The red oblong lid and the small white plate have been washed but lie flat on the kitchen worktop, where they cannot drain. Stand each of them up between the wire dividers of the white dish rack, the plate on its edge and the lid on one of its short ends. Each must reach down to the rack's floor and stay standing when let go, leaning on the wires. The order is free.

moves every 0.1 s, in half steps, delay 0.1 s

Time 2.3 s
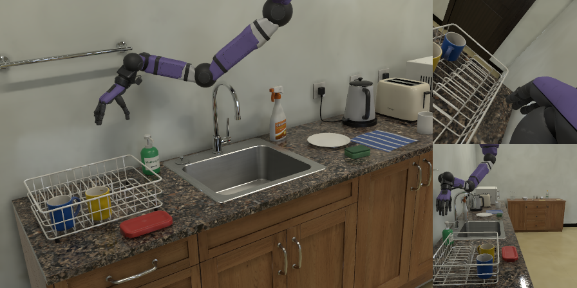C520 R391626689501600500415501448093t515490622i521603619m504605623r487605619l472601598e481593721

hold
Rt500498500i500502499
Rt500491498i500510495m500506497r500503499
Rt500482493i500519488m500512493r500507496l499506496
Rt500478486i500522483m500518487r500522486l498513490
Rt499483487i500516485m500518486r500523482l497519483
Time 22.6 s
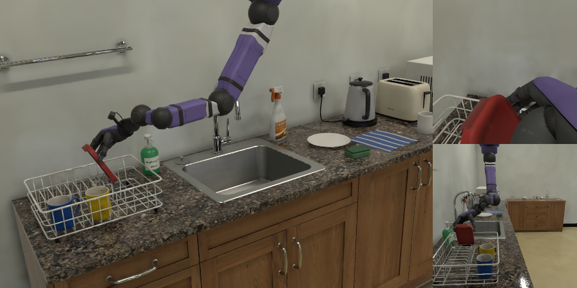C520 R382646650440572465447497585092t514492622i522600620m504598623r487592619l472592603e498613676

R518504507495500516500
R521506506497500516500
R520508503497500516500
R519508502497500516500
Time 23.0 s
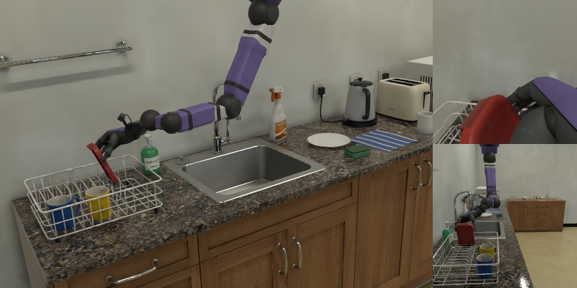C520 R385646651433564463448494585092t515492622i521600620m503597623r487592619l472592603e505617680

R518510499500500516500
R518512494504500514500
R516514490508502512500
R513514490511502512500
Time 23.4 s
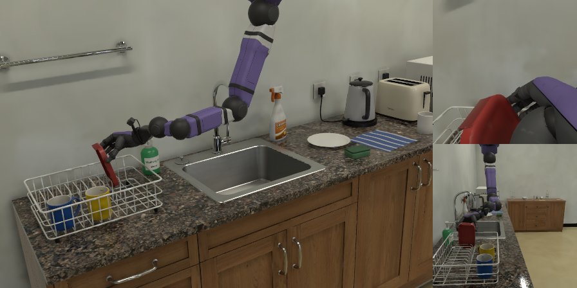C520 R389648650427558464448488585092t515491622i521600620m503597623r487592619l472592603e509619681

R513514490511502512500
R513514490511502512500t502548497i498474503m501481500r501500500
R512514489511502512500
R512514489512502510500
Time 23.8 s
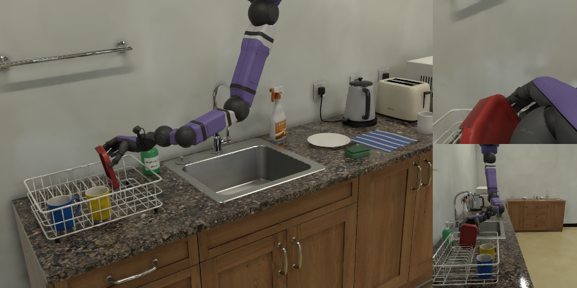C520 R391650648422554469450476583092t515491622i521600620m504597623r488592619l472592603e510619679

R509514489514502508500
R507514488514502508500
R506514489512500510500
R508512491511500509500t501547497i500474503r499500500
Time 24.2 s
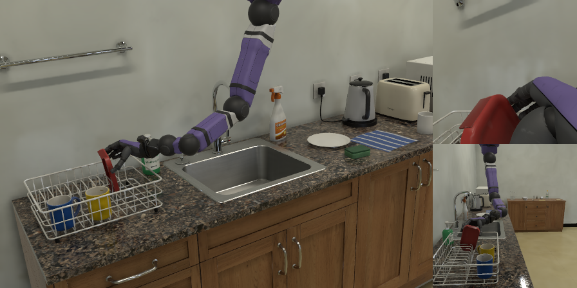C520 R393653646418551474452465581092t515491622i520600620m504597623r488592619l472592603e509617676

R505506494
R501500496
hold
hold
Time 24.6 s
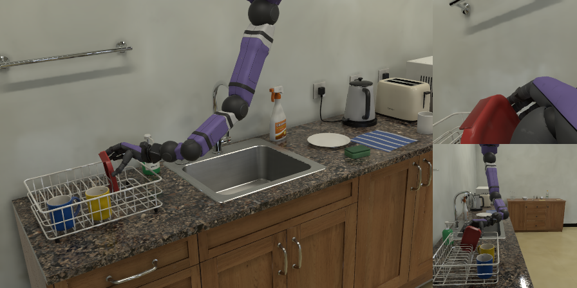C520 R393654645417550476453461579092t515492622i521600620m504598623r487592619l472592603e508617674

hold
R502502501
R502504501500500503500
R503506503
R503506503499498502500
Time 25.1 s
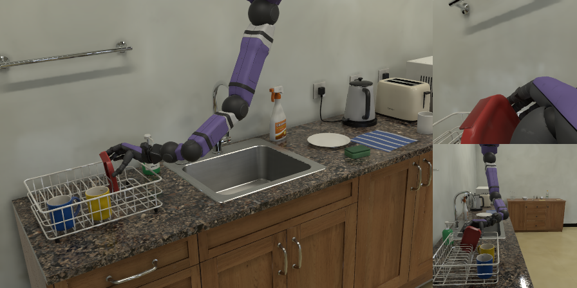C520 R394655645416549476454460579092t515492622i521600620m504598623r487592619l472592603e508616674

R503506503499498502500
R503506503497500503500
R503506500497500503500
R503508503
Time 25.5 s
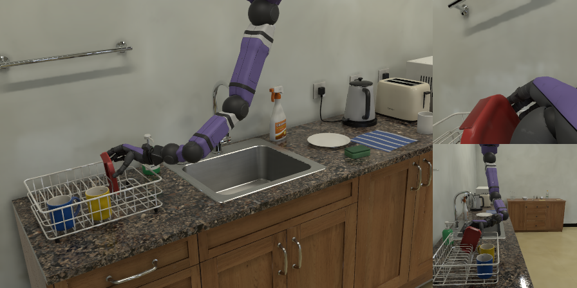C520 R394655645415547474454461580092t514492622i521600620m505598623r487592619l472592603e509617674

R503508503
R502510501500500500500
R502512501
R502512501
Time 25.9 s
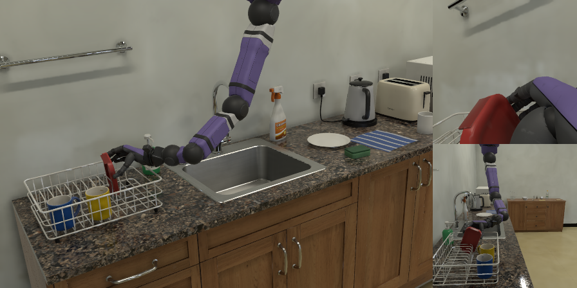C520 R394657645415546474454460579092t515492622i522600620m505598623r487592619l472592603e509617674

R502510501
R500512503
R500512503
R500514503498500499500
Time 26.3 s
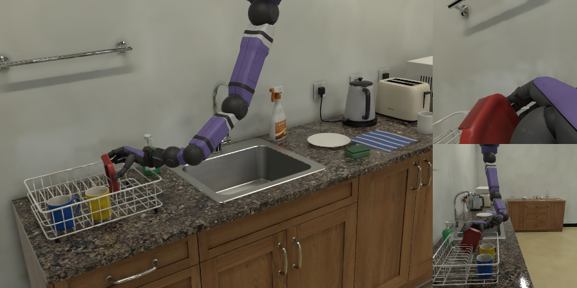C520 R394657645415546474454460579092t515492622i522600620m506598623r487592619l472592603e508616674

R502500501m498480499
hold
hold
R499502502500500500500
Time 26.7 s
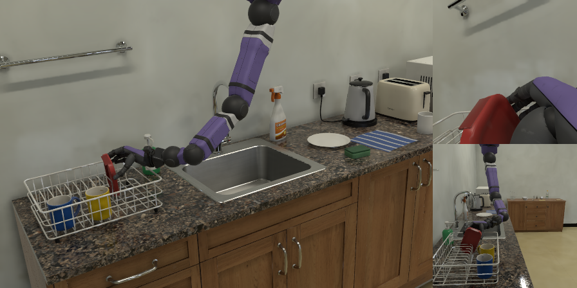C520 R394657645415546474454460579092t515492622i522600620m504598623r487592619l472592603e508616674

hold
hold
R500502503498500499500t501524502i499487503m500490500
Rt500501500i501500500m501500500
Rt500498500i500501499m500501500r500502500l500501499
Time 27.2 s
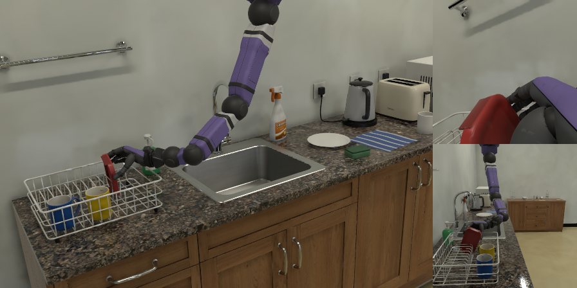C520 R394657645415546474454460579093t515492622i521600620m504598623r487592619l472592603e508616674

Rt500498499i500504498m499503500r500503500l500503499
Rt500497498i499506497m499504500r500505500l500504498
Ri500503498
Rt499498499i500498500
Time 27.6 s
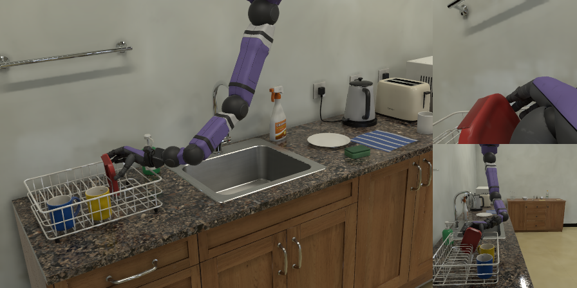C520 R394657646415546474454460579093t515487620i522606618m504602623r487596619l472595602e508617674

Rt499500500i500497500m500505498r500505500l500504498
Rt500501501i499500500r500512498l500506497
Rm500504499
Ri500502499l500504498
